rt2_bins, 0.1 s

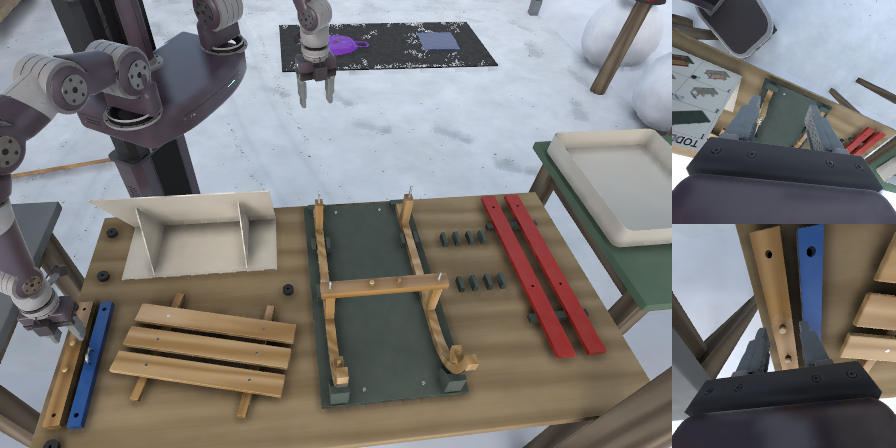R 81 -594 61, 0 1 -100, 84 54 1, 43. L 373 135 351, 1 0 -100, 72 69 1, 64. Base. Camera 813 -803 994, -24 63 -74, 92 40 3

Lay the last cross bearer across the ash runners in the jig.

0 128 128 127 128 128 128 138 128 128 128 128 128 128 82 128 128 128
